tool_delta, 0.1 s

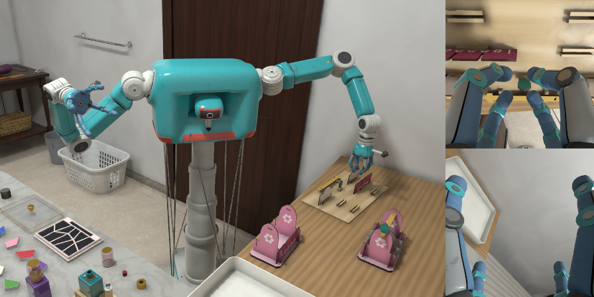R -364 371 1037, 75 7 -65, -60 -35 -72, 126, tips 0 -73 123, 72 0 123, 0 72 123, -72 0 123. L 614 717 1392, 1 100 1, 3 1 -100, 27, tips 0 20 123, 20 0 124, 0 -20 123, -20 0 123. Base. Camera 853, 2 42 91, 100 -4 0

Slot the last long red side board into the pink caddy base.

R500500500 L535465506499500502499i500500500m500500500r500500500 B500500500
